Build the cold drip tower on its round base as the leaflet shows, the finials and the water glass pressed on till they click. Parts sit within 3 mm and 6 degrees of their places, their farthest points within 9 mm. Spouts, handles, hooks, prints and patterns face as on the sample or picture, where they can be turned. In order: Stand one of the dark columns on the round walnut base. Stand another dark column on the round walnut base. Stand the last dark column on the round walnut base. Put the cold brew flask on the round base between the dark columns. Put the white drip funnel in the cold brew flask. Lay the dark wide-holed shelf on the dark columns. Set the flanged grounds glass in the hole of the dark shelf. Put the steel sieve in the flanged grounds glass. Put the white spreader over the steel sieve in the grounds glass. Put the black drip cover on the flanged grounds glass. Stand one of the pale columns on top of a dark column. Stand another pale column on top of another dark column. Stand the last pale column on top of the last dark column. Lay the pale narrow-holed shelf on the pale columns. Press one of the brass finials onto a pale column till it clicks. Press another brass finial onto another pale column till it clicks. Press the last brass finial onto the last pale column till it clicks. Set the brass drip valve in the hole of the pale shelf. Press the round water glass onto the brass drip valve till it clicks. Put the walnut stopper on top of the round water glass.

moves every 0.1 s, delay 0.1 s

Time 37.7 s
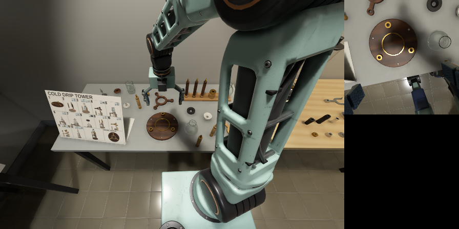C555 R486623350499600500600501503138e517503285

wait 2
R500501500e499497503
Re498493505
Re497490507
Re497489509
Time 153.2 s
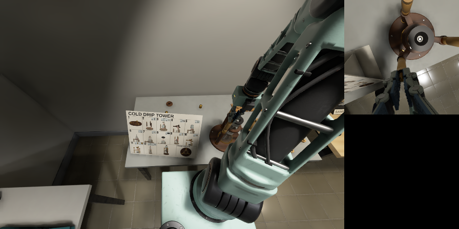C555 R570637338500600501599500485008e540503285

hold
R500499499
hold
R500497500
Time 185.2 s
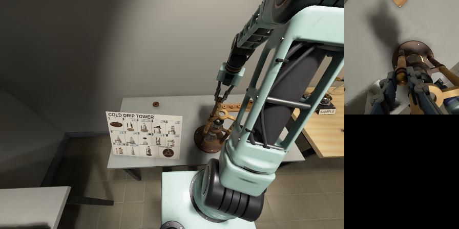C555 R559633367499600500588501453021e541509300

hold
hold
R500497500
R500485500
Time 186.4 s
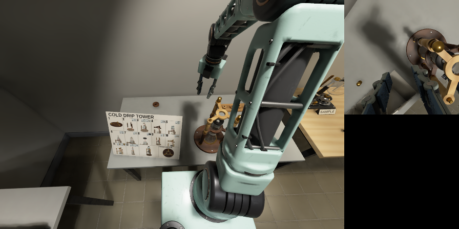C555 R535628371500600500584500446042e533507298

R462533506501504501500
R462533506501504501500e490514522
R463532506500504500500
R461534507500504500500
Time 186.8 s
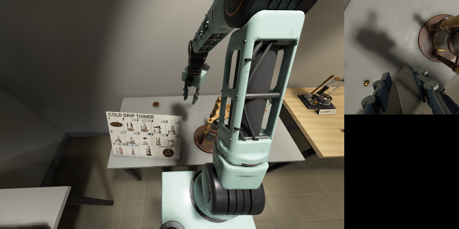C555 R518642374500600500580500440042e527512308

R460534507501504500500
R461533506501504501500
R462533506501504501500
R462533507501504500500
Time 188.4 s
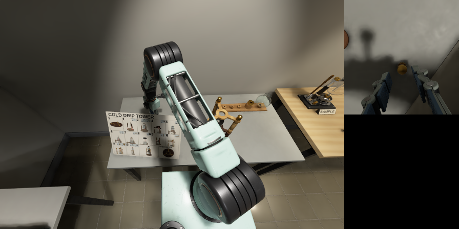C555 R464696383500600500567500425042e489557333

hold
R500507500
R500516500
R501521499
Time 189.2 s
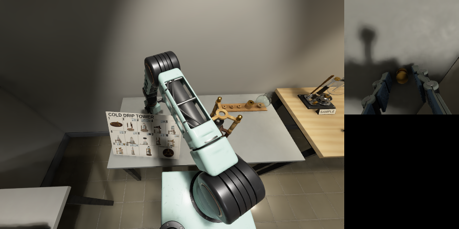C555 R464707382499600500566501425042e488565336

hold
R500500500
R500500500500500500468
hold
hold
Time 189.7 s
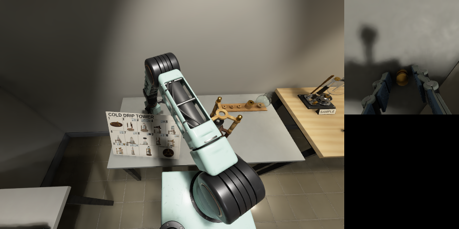C555 R464708383499600500566501425040e488566336

hold
hold
hold
R500499500
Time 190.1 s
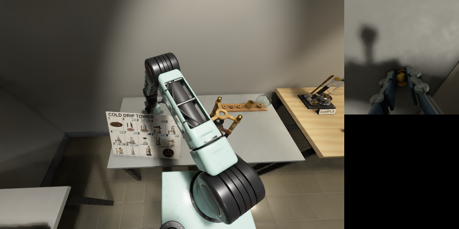C555 R464708383499600500566501425021e488566336

R500495500
R500489499
R500478497
R500466494
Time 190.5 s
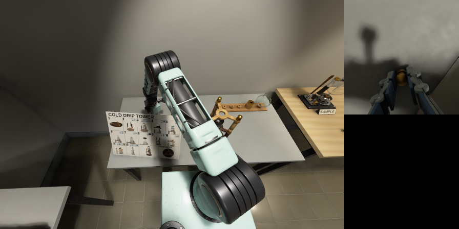C555 R464705382499600501566501425021e488564335

R500457492
R500452491
R500451491e508462484
R499451490e509464482
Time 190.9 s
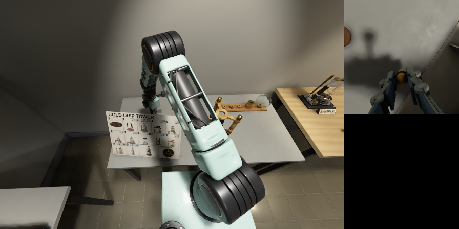C555 R464686379499600501566502425021e490549330

R499450490e509465479
R499451489e509467478
R499451489
R499451488
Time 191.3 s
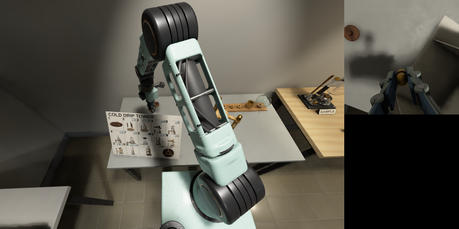C555 R464664374499600501566501425021e494533320

R500452488499500499500
R500452488
R499455482
R498460474
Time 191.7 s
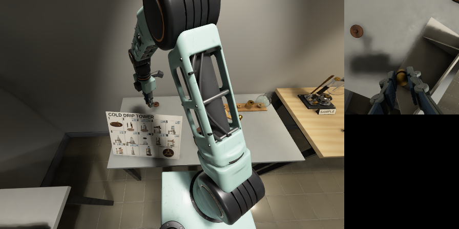C555 R464642369499600501566501425021e499520309

R498471464
R498479457
R498482456
R498483458
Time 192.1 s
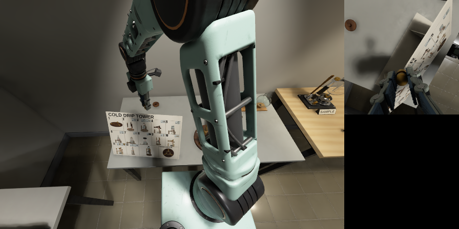C555 R463630352499600501566501425021e504509294

R498487466
R499492478
R499497489
hold
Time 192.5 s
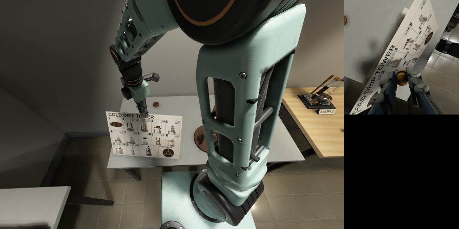C555 R462625339500600501566501425021e508504283

R500500500
hold
B500499500
B500497500
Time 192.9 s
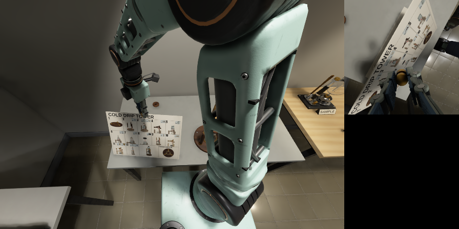C555 R462625339500600500566500425021e508504283

B500494500
B499491500
B499487500
B499483500
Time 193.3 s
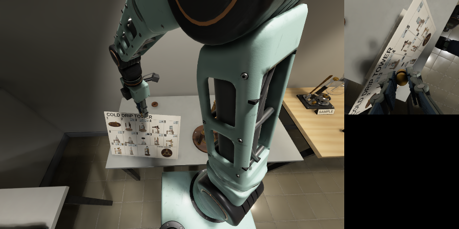C555 R462625339500600500566500425021e508504283

B499479500
B499476500
B498473500
B498471500
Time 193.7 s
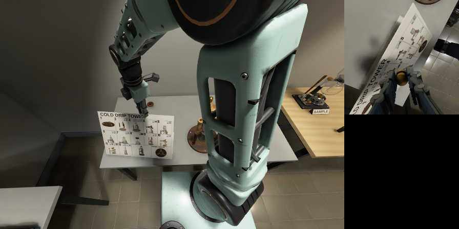C555 R462625339500600500566500425021e507504283

B498468500
B498466500
B498465501
B498463501
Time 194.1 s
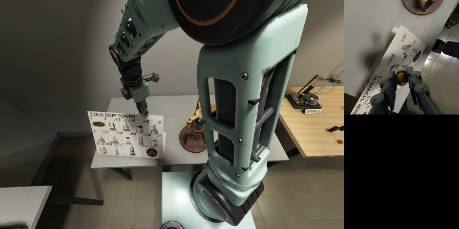C555 R462625339500600500566500425021e506504283

B498462500
B498462500
B498462500
B498463500
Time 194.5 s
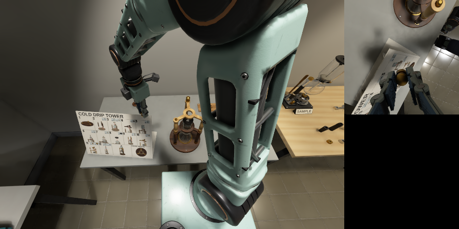C555 R462625339500600500566500425021e506504283

B498464500
B498465500
B498466500
B498469500
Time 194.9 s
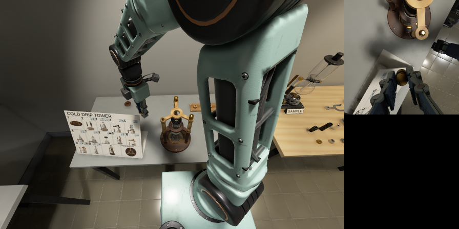C555 R462625339500600500566500425021e506504283

B498471500
B498474500
B499477500
B499481500
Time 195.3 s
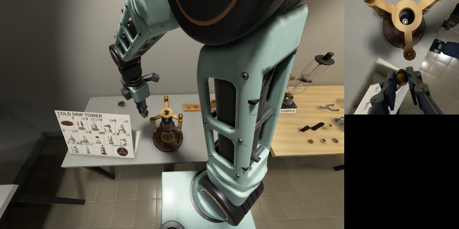C555 R462625339499600500566500425021e507504283

B499484500
B499488500
B500492500
B500496500
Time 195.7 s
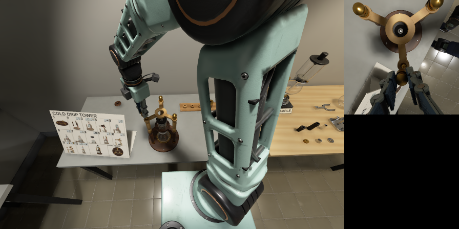C555 R462625339499600500566500425021e508504283

hold
hold
R501505499
R503510499
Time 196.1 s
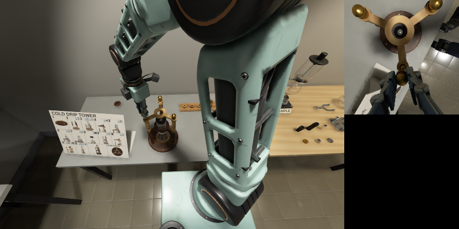C555 R462625339500600500566500425021e508504283

R503512500
R502511500
R501512500
R501512499
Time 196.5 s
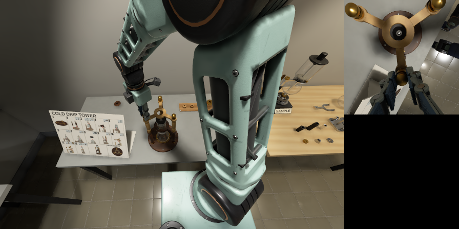C555 R463630339500600500566500425021e507505285

R501512500
R501511500
R501510499
hold
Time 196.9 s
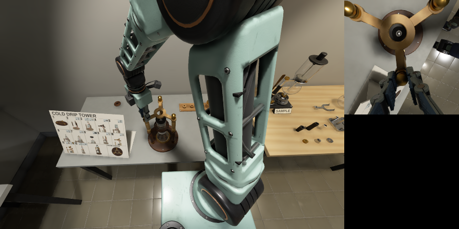C555 R463633339499600500566501425021e505505287

hold
R500504499
R500500499
R500499499
hold
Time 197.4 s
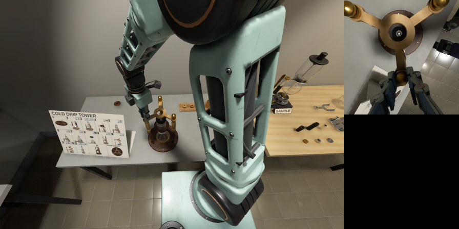C555 R463633339499600500566501425021e506505286

hold
hold
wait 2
R500499500500500500513
hold
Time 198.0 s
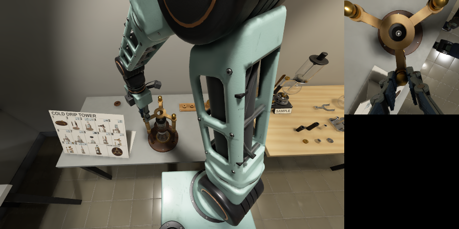C555 R463633338499600500566501425021e506505286

hold
hold
R500498501
R500485500
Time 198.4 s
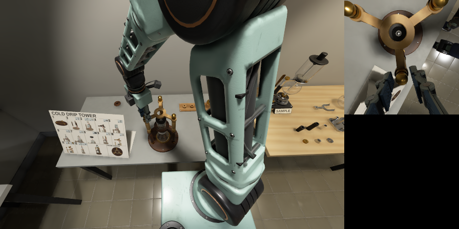C555 R463632338500600500566501425034e506505286

R502473501
R514469509499501500500
R527474520499502500532
R535485528
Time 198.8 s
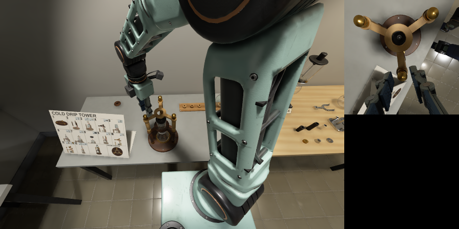C555 R467621342499600500565501424034e510503282

R540496530500501500500
R542502531500502499500
R542504531500502499500
R541507531500502500500
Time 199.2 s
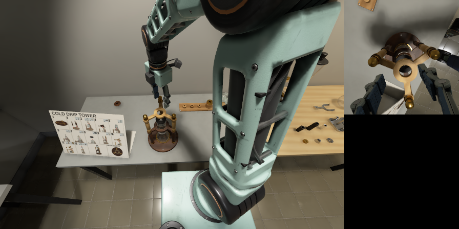C555 R485619355499600500564500423066e514503285

R540511530500502500500
R538520528
R535527527501502499500
R533530526
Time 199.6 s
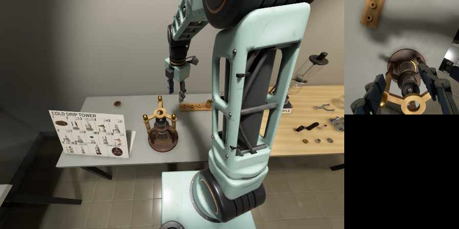C555 R503626368499600499562500421066e516506294

R533531525501502500500
R535532526
R535531526500502500500
R534531526
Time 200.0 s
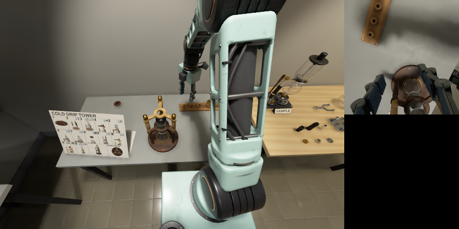C555 R518640379499600499560500420066e519514308

R534531526501502499500
R533531525
R534531525501502500500
R534531526
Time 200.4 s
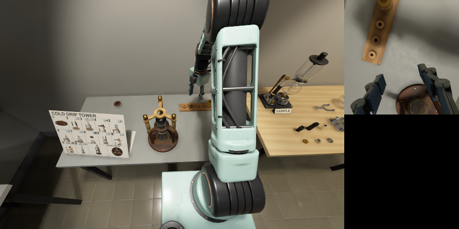C555 R533654390500600499557500418066e524525323

R533530526501501500500
R533531525501502499500
R534531525
R534531526501501500500
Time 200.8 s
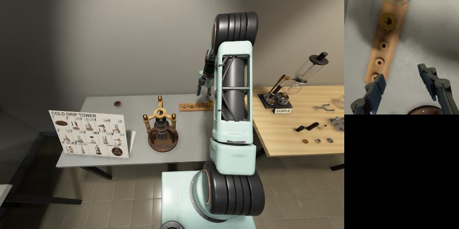C555 R548668401500600499555499417066e532540334

R534531526501502500500
R534530526
R531528524501502500500
R525523519
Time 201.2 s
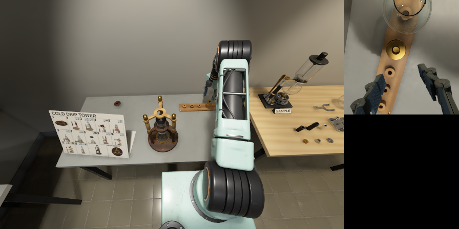C555 R563681413499600499553500415066e542559343

R516515513
R508507507
hold
R500500500
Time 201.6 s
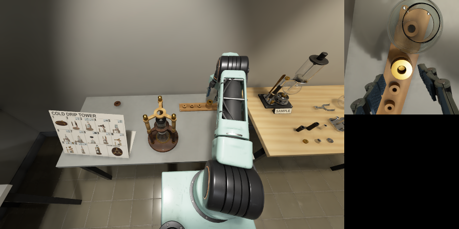C555 R569687417499600499553500415066e547573345

R500500500
R500502501
R500510501501501499500
R500518500
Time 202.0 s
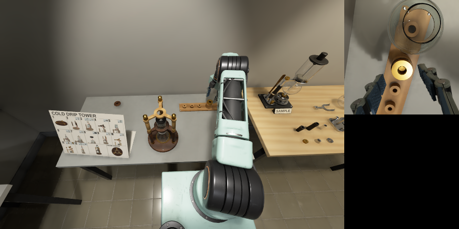C555 R569688418499600500552500415066e547573345

R500520499
R500516500
R500509500
hold
